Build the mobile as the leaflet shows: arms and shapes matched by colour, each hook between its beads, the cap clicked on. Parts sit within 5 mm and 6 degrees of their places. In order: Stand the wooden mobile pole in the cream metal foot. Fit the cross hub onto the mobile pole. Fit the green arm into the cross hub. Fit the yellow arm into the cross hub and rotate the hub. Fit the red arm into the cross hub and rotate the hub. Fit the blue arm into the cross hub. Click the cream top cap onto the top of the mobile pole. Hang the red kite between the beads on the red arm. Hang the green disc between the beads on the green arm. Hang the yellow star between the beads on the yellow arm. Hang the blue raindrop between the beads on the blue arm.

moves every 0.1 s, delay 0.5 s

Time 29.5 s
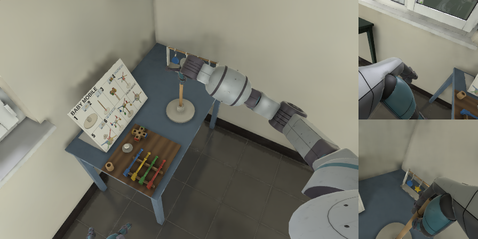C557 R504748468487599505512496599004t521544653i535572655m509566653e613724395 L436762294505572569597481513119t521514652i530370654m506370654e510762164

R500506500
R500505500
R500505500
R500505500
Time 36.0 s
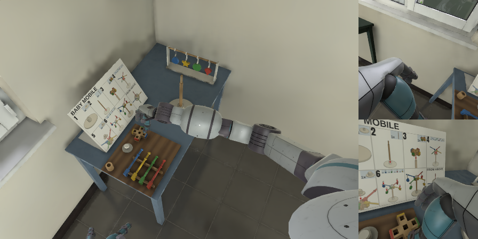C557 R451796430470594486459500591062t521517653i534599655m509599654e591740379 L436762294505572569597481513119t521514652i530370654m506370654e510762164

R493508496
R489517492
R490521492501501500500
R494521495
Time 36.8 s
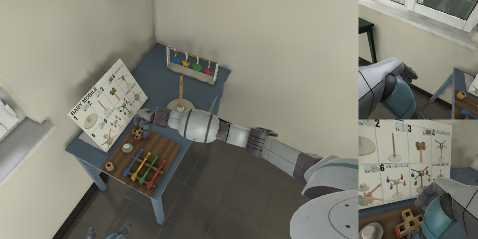C557 R448803427469594486459500591062t521517653i534599655m509599654e587743375 L436762294505572569597481513119t521514652i530370654m506370654e510762164

hold
hold
Rt500503500i500498500m500499500
Rt500506500i500495500m500495500
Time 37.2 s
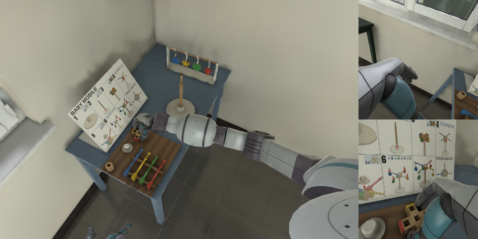C557 R447809427468594487460500591062t521517653i534599655m509599654e585744374 L436762294505572569597481513119t521514652i530370654m506370654e510762164

Ri500491500m500492500
Rt500504500i500495500m500490500
Rt500504500i500495500m500496500
Rt500506500m500499500
Rt501520497i499491498m499494498
Rt503532492i498485496m499488496
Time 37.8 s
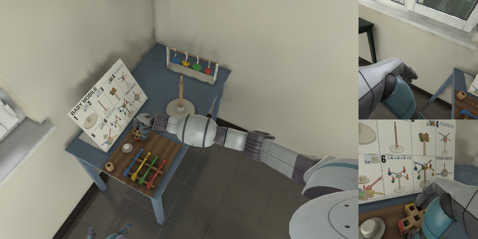C557 R447809427468594487460499591056t521520653i534596655m509597654e586744374 L436762294505572569597481513119t521514652i530370654m506370654e510762164

Rt503534491i498484496m499485495
Rt503534491i499482496m499482495
Rt503532491
Rt503531492i500484497m498483496
Rt503529493i500486498m498485496
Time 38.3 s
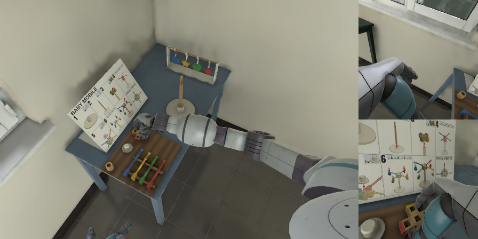C557 R447809427468594487460499591047t521524653i533590654m510593654e586744374 L436762294505572569597481513119t521514652i530370654m506370654e510762164

R500498500t502526494i500487498m498487496
R499487500t502523495i500489498m498488497
R500472501t502520496i500490498m498490497
R505457504500503500500t502518496i501491498
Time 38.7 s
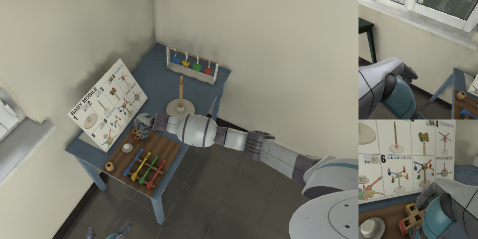C557 R447809427468594487460499592044t521526653i532589654m510592654e586744374 L436762294505572569597481513119t521514652i530370654m506370654e510762164

R512452508500506499500i501492498m498491497
R519451513499509499500t502517497e514490514
R523453517499512500500t502519496m498490497e515489514
R526455520499514500500t502522496i500490499m499489497e514490512
R527456520499515499500t502524495i500489498m499488497e511491511
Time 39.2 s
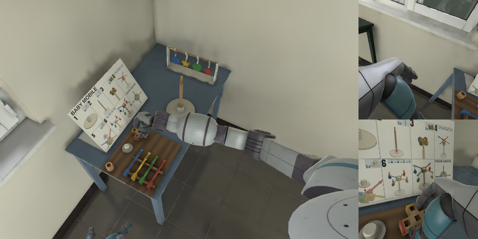C557 R447801427468594487460499592045t521525653i532589655m510592654e588742376 L436762294505572569597481513119t521514652i530370654m506370654e510762164

R528457520500516499500e508491510
R528457520500517499500t502523495e506491509
R528456521499518499500e503489509
R529458520499518499500t502521495i500490498e500489510
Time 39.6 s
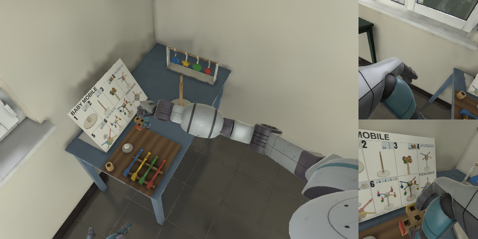C557 R456781433466594491475500597045t521525653i533589654m510592654e595739381 L436762294505572569597481513119t521514652i530370654m506370654e510762164

R529458521499519499500e499488510
R529458522499519499500
R530458523499519499500
R531461523500519499500
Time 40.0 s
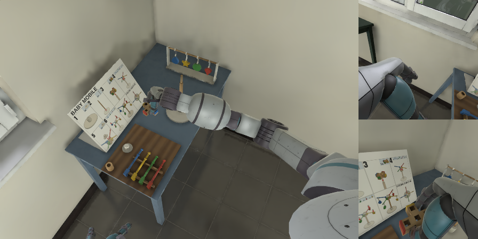C557 R468762442465593499499500600045t521525653i533589654m510592654e598735385 L436762294505572569597481513119t521514652i530370654m506370654e510762164

R533464525500518499500
R534468527499517499500e501483512
R534475528499516499500e503484512
R532483526500514499500e505488509
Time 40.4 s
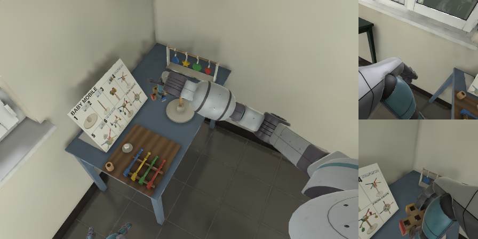C557 R480744451465593507526502597045t521525653i533589654m510592654e598730389 L436762294505572569597481513119t521514652i530370654m506370654e510762164

R524494519500510499500
R515501512500506499500
R507505506500503499500
hold
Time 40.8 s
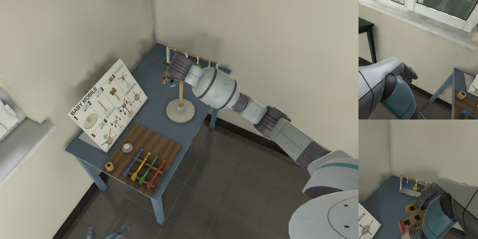C557 R494730462468593515550503587045t521525653i533589654m510592654e598724393 L436762294505572569597481513119t521514652i530370654m506370654e510762164

hold
hold
hold
R501502499
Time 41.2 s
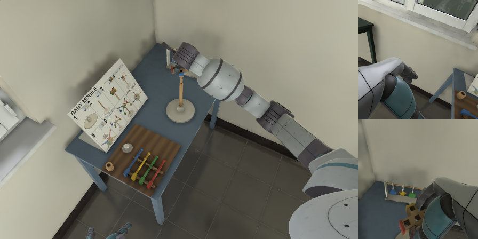C557 R504728470471594519560503580045t521525653i533589654m510592654e600723394 L436762294505572569597481513119t521514652i530370654m506370654e510762164

R501504499
R501505499501500500500
R501504499
R501504499
R501504499
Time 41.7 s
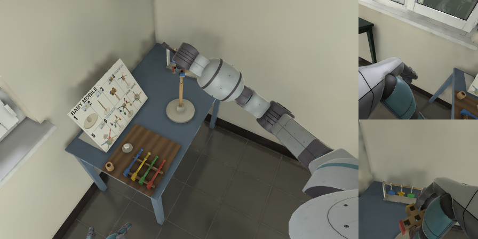C557 R504728470471594519561503579045t521525653i533589654m510592654e600723394 L436762294505572569597481513119t521514652i530370654m506370654e510762164

R502505499501500500500
R502505500
R501505500
R500505500
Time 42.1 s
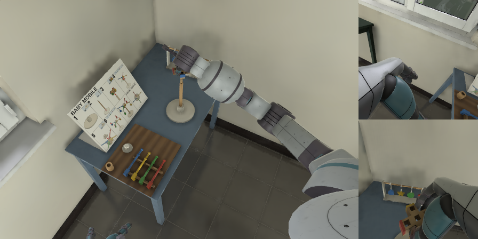C557 R504730469471594520561502579045t521525653i533589654m510592654e601724394 L436762294505572569597481513119t521514652i530370654m506370654e510762164

R500505499t501522496i501491498m497488496
R500505500
R500504501
R501504501
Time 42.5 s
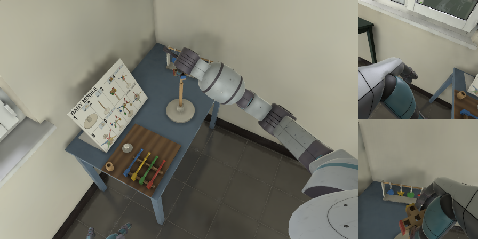C557 R505732469471593521561501579045t521525653i533589654m510592654e602725393 L436762294505572569597481513119t521514652i530370654m506370654e510762164

R501504501
R501504501
R500504500
R500504500
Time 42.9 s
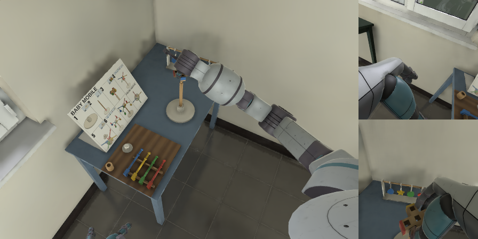C557 R505734469471594521561501579045t521525653i533589654m509591654e603726393 L436762294505572569597481513119t521514652i530370654m506370654e510762164

R500505499
R500505499
R500505500
R500505500
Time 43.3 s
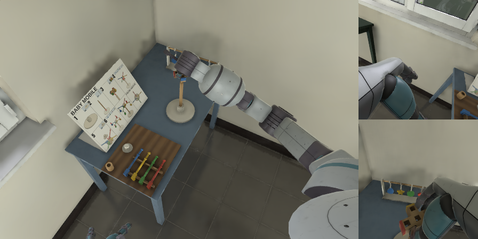C557 R505736470471593521561501579045t521525653i533589654m509591654e603727392 L436762294505572569597481513119t521514652i530370654m506370654e510762164

R500505500
R500505500
R500505500
R500505500
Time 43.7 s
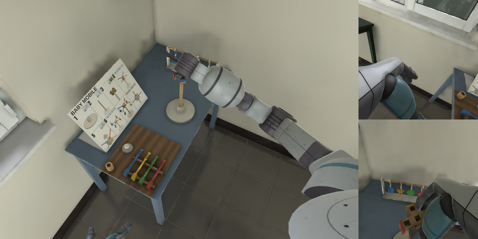C557 R505738469471593521561501579045t521525653i533589654m509591654e603728392 L436762294505572569597481513119t521514652i530370654m506370654e510762164

R500505500e502499500
R500506500e503499500
R500506501
R500506500
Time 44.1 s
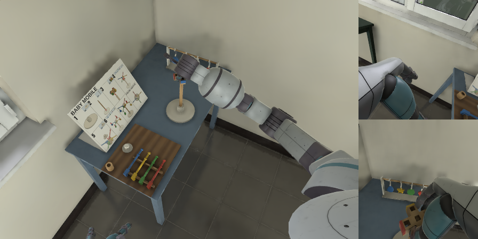C557 R505741469471593521561501579045t521525653i533589654m509591654e604729391 L436762294505572569597481513119t521514652i530370654m506370654e510762164

R500505500
R500505500
R500506500
R500505500
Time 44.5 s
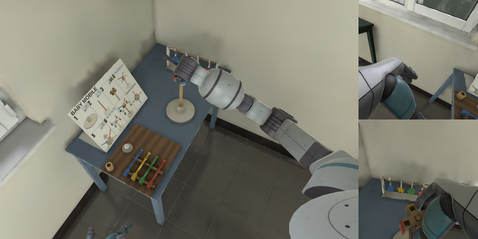C557 R505743470471594521561501579045t521525653i533589654m509591654e604729391 L436762294505572569597481513119t521514652i530370654m506370654e510762164

R500505500
R500505500
R500505500
R500504500
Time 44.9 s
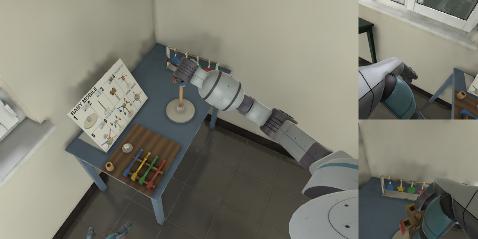C557 R505745470471594521561501579045t521525653i533589654m509591654e605730390 L436762294505572569597481513119t521514652i530370654m506370654e510762164

R500503500
hold
R500500500
hold
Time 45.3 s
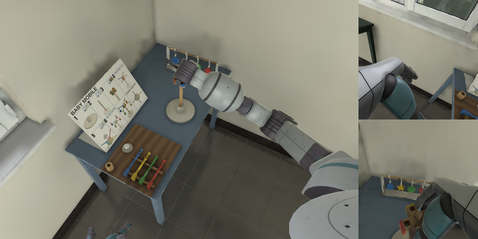C557 R505748470471593521561501579045t521525653i533589654m509591654e605730389 L436762294505572569597481513119t521514652i530370654m506370654e510762164

hold
hold
hold
hold
Rt500515497i501494499m499492497
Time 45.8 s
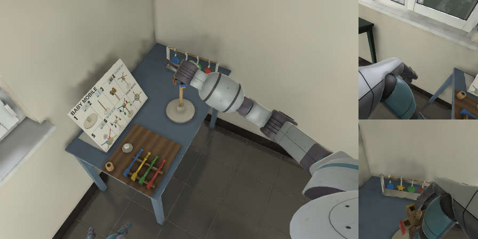C557 R505748469471593521561501579045t521524653i533589654m509591654e605731389 L436762294505572569597480513119t521514652i530370654m506370654e510762164

Rt500504500i500499500m500498500
Rt500499500i500501500m500501500
hold
Rt500499500i500501500m499501500
Ri500501500
Rt500497500i500504500m500503500
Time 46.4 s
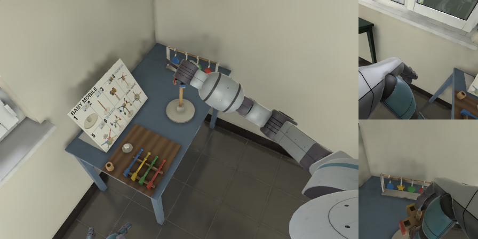C557 R505748470471593521561501579046t521524653i533589654m510592654e605730389 L436762294505572569597481513119t521514652i530370654m506370654e510762164

Rt500496500i501506500m500505500
Rt501496500i501507500m500506500
Rt501498500i501503500m500502500
Rt501500500m500499500
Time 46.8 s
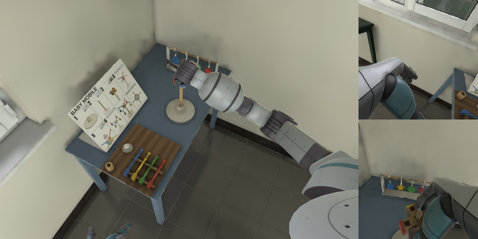C557 R505748470471593521561501579051t521521653i532591654m509594655e605731389 L436762294505572569597481513119t521514652i530370654m506370654e510762164

Rt500501500
hold
hold
R500486500t500503500i500498500m500497500
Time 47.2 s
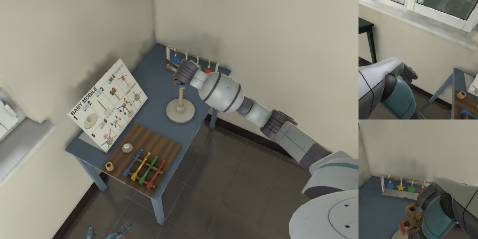C557 R505748470471593521561501579059t522518653i533598654m509598655e605731389 L436762294505572569597481513119t521514652i530370654m506370654e510762164

R500472499t500506500i500495500m500494500
R497462491500496499500t500509500i500491500m500491500
R495467480499492498500t500511500i500490500m500490500
R490479467499488497500t500511500i500489500m500489500e505496503
R486495457500484496500t500509500i500491500m500495500e509502499
R483509453502483496500t500503500i500496500m500495500e512509495
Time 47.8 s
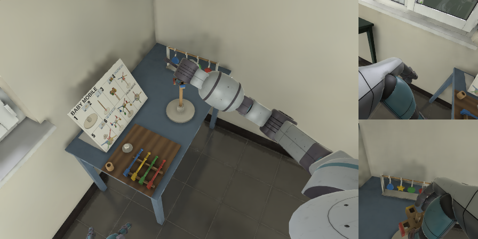C557 R505741470471593521561501579054t522521653i534596654m509595655e604729391 L436762294505572569597481513119t521514652i530370654m506370654e510762164

R483515453504483497500m500499500e512511493
R483519456506484497500t500506498i500498499m500495498
R483520459509484498500t500501500i500499500m500499500
R483523460510485498500t500503499m500498499
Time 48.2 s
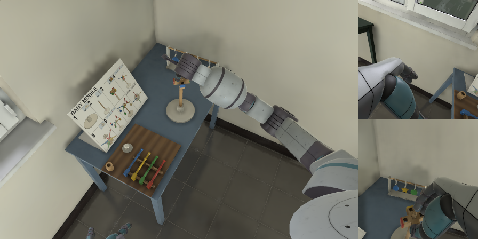C557 R501733456472595516547499588029t522533653i534583654m509583655e606727392 L436762294505572569597481513119t521514652i530370654m506370654e510762164

R483523461511486498500t500509498i499496499m500496499e512510492
R483523463511486499500t500499500i500500501m500500501e512508493
R484524464510485499500t500500501i500499500m500500501e511508492
R484524465509485498500t499495502i501501501m500503501e509508493
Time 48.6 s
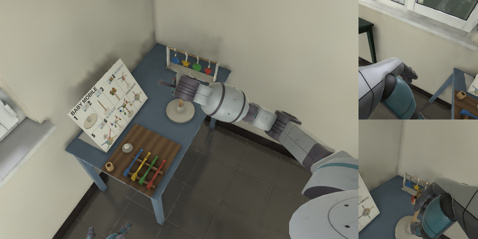C557 R494740438472594519524488596022t522537652i534580654m509579654e611732388 L436762294505572569597481513119t521514652i530370654m506370654e510762164

R484523465508484497500e506506494
R484524467505484495500t500498500e504504496
R485522468503484494500e502501498
R485521470501483493500e499500501
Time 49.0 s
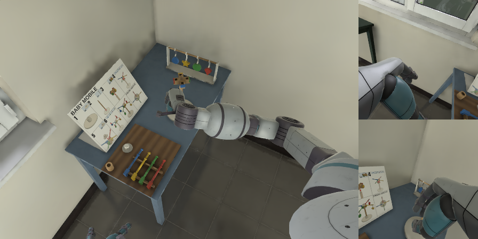C557 R487749422470591528503471596020t522539652i533580655m509578654e615736385 L436762294505572569597481513119t521514652i530370654m506370654e510762164

R485520472499483492500e496499502
R485519474498484491500e492498503
R485516474497485490500e489496503
R486518474495486489500e486496503
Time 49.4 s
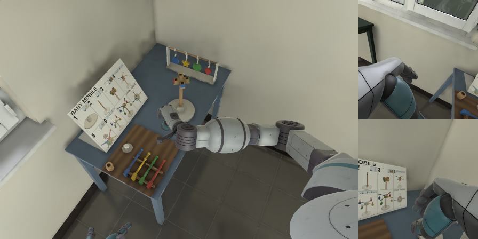C557 R480759407470591530479463591023t521536653i534580655m509580654e616738383 L436762294505572569597481513119t521514652i530370654m506370654e510762164

R485517475495486489500e483496503
R485518474495487489500e481497502
R485519473496487489500
R483520471496486489500
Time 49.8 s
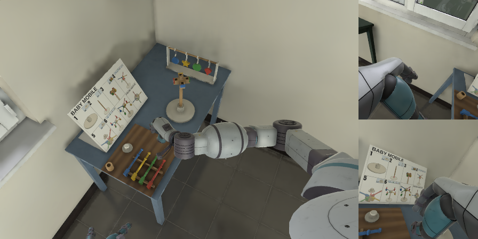C557 R474767395477595522454469583023t521536653i534579655m509580654e613738384 L436762294505572569597481513119t521514652i530370654m506370654e510762164

R483522469496486489500
R481524465498486489500
R481527464499485490500e471502493
R482527466500486493500e476503493
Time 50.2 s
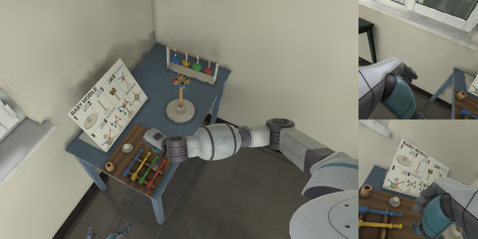C557 R468775383490599514434483573023t521536653i534579655m509580654e605737384 L436762294505572569597481513119t521514652i530370654m506370654e510762164

R485525471501488496500e482504492
R490522478501491498500
R495516488501495499500
R498509495
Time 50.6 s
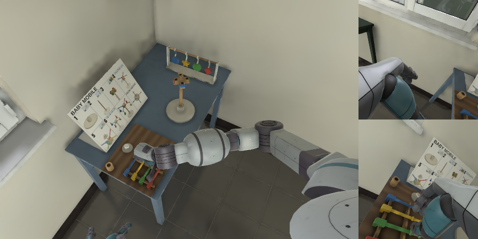C557 R461786368504599510418497558023t521536653i534579655m509580654e592738381 L436762294505572569597481513119t521514652i530370654m506370654e510762164

hold
hold
L500500500
R500502500
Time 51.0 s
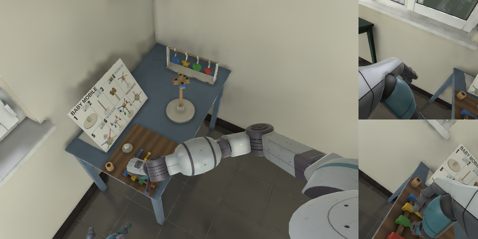C557 R456795359507599513411500546023t521536653i534579655m509580654e586740378 L436762294505572569597481513119t521514652i530370654m506370654e510762164

R499510497499500501500
R498518494
R498520495
R499516498
R499509500
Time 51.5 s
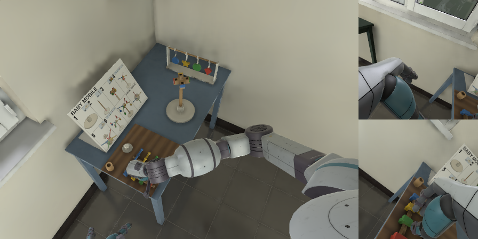C557 R456796359507599513411500546023t521536653i534579655m509580654e586740378 L436762294505572569597481513119t521514652i530370654m506370654e510762164

R500503500
hold
hold
Rt500501500i500497500m500500501
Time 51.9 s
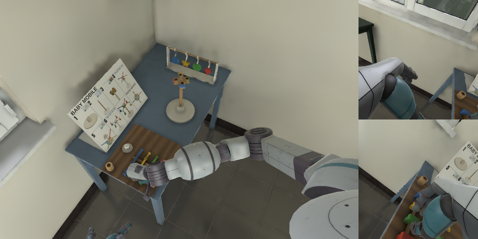C557 R455803357506599512411500546023t521536653i534579655m509580654e586743375 L436762294505572569597481513119t521514652i530370654m506370654e510762164

Rt500505500i500494500m500497501
Rm500496501
Rt500504500i500495500m500495500
Rt500499500i500499500m500499500
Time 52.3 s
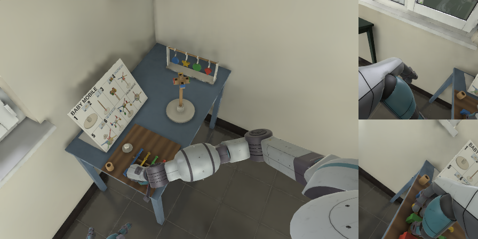C557 R455804357506599512411499546022t521536653i534579655m509578654e587743375 L436762294505572569597481513119t521514652i530370654m506370654e510762164

Rt501511497i499494498m500496498
Rt502523492i498489495m499491495
Rt503527490i497487495m499489494
Rt503524491m499490495
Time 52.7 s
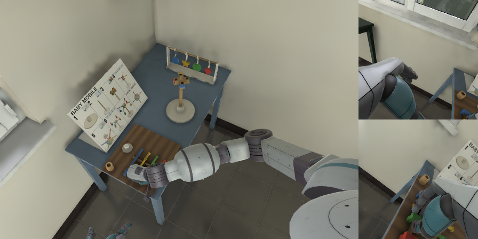C557 R455804357506599512411500546014t521540653i534574655m509574655e587743375 L436762294505572569597481513119t521514652i530370654m506370654e510762164

Rm499489496
Rt503524491i498487495
Rm500489495
Rt503523492m500489495
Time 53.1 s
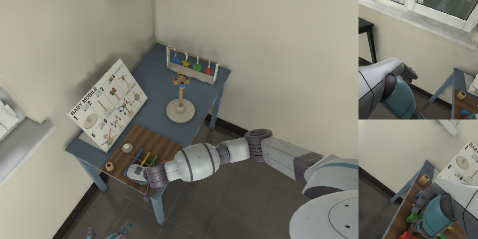C557 R455804357506599512411500546010t521542652i534572654m509573654e587743375 L436762294505572569597481513119t521514652i530370654m506370654e510762164

R500493500t503521493i498488496m500490495
R500481500t503520493e499492507
R501467504500501500500i498489497m499491496e500488512
R505459510500502500500t502519494e502486515
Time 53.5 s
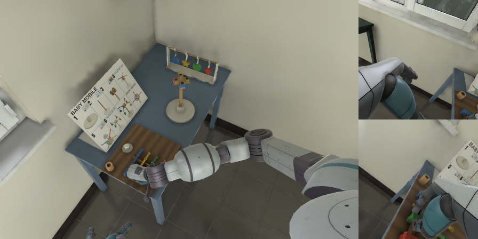C557 R455804357506599512411500546010t521543652i533573654m508573654e587743375 L436762294505572569597481513119t521514652i530370654m506370654e510762164

R511461520499504500500t502518494m499492496e508486516
R516464531500507500500t502517494i498490496e514485517
R520468537500508500500t502517495m500493497e517484517
R522472539500509499500t502516495e519485517
